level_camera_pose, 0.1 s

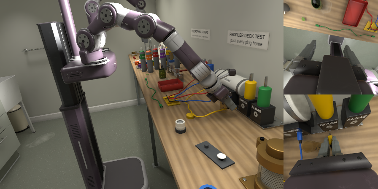R 339 387 729, 61 79 8, 13 1 -99, 14. L 4 124 1314, 0 100 0, 13 0 -99, 94. Base. Camera 1293, -5 36 93, 99 13 0
R585597432561579508513501401014 L501531579500600500513500401094 B500500500

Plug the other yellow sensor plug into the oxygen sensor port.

R586597432560579508513501401000
